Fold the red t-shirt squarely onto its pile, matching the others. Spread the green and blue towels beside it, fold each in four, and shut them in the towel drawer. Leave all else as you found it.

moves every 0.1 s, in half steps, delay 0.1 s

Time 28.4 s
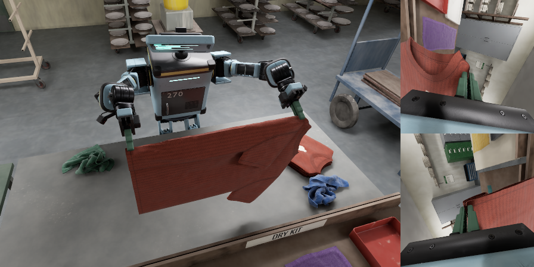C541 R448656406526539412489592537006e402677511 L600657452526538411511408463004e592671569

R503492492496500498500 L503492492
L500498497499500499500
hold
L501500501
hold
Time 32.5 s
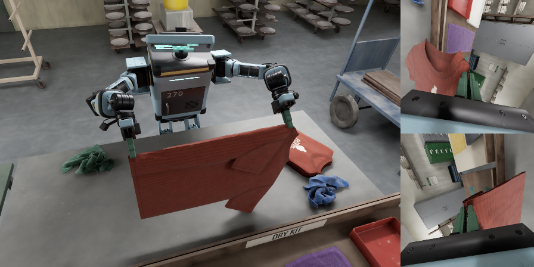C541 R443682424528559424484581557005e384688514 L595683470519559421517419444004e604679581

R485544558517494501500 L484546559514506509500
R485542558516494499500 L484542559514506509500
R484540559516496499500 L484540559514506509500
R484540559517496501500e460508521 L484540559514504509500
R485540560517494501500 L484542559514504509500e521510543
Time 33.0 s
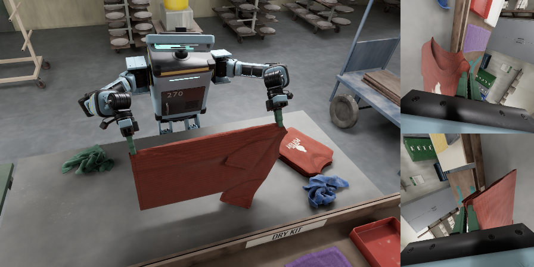C541 R440692439530568434481573566005e373693520 L592693484511568428520427434004e611684591

R484542559516494499500 L485544558512506510500
R485544558516494499500 L484542556512506510500
R486546555516494496500 L484546556511506512500
R486546555517494495500 L486548555511506512500
R486546555517494495500 L484548553510508513500
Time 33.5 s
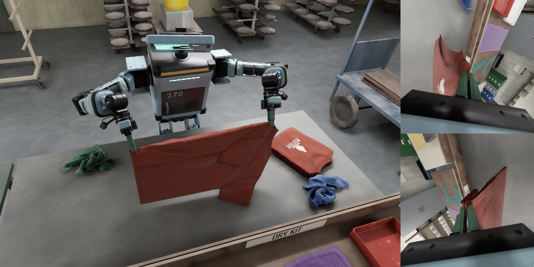C541 R436705455535576446478563575005e362697527 L587706500500576435523437426004e617688603

R486546555514492495500 L484548553511508514500
R486548555514492495500 L486548555511506514500
R486546555517494495500 L486546555511506512500
R486546552517494495500 L487546553511506512500
R486548552514494495500 L487548553510506513500
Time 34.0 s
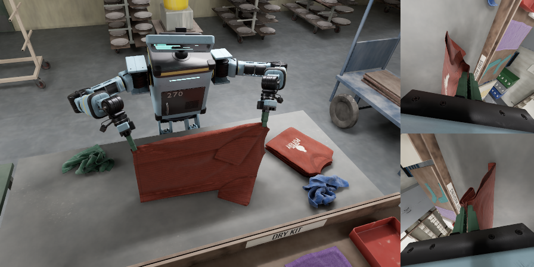C541 R432718470542581460476553582005e352700537 L583719515487581443525447419004e619693616

R487548553514494495500 L484548553510506513500
R486546555516494496500 L484546553510506513500
R484548553514494495500 L484548553510506513500
R486548552511494495500 L487548553508506512500
R484548553510496496500 L487548553505504509500
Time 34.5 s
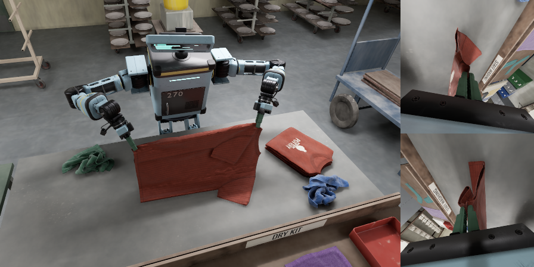C541 R428731484548583472474544586005e344701548 L579732529474583450526457414004e620696629

R486546552510498496500 L486546552505502509500
R486546552509498495500 L486548552505502509500
R487546553507496496500 L487548553504504507500
R484546553507496496500 L487546553504504507500
R484548553510498496500 L486546552505502509500
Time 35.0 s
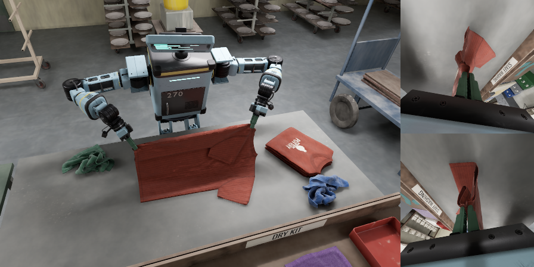C541 R425744499553583480474538589005e338697560 L576745544467583454527462412004e619696642

R486548552509498497500 L486546552505502509500
R487548551507496496500 L487548551505504509500
R486546552507496496500 L487548551505504509500
R484546553507498496500 L486548552504502507500
R486548552507498496500e493490528 L486546552503502506500e490498536
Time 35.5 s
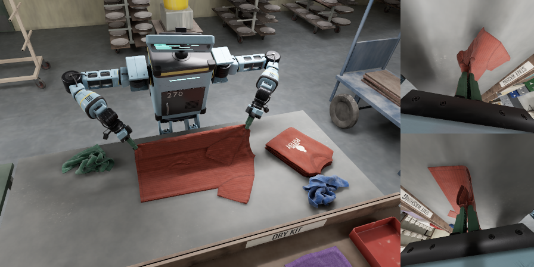C541 R421757513556582487473533591005e335691570 L572759558460582459527467409004e616695653

R487548551 L487546551501502504500
R487548551501498499500 L487548548
R486550552500498497500 L487550551499500501500
R486548549 L486548549497500503500
R486548549499500499500 L489548549
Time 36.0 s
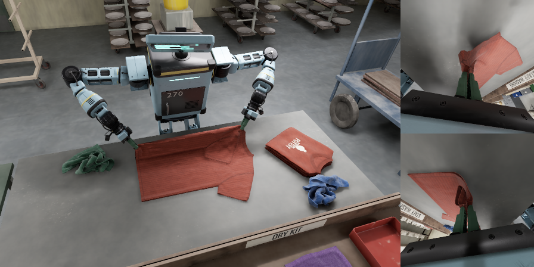C541 R417772528559580488473533591005e334688575 L568773573457580458528467410004e613693661

R487548551 L489548549499502501500
R487548551499498499500 L487546551
R484546550499498499500 L487546551497500500500
R484542550499500499500 L486542549497500500500e494498511
R487534545494502500500e498504510 L489536544496500498500e493502510
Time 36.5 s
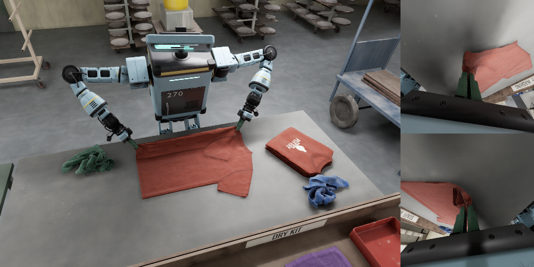C541 R414784540560579487473535590005e334687577 L565785586457579456527465410004e611691664

R490528536493502501500e497508514 L492528535495498494500e494502511
R492524532490500501500 L493524531493498493500e490508518
R490524534490500501500 L492524532493498493500
R492522535489502502500e493520542 L492524535492498491500
R493520534491502503500e496522542 L491522531493498493500
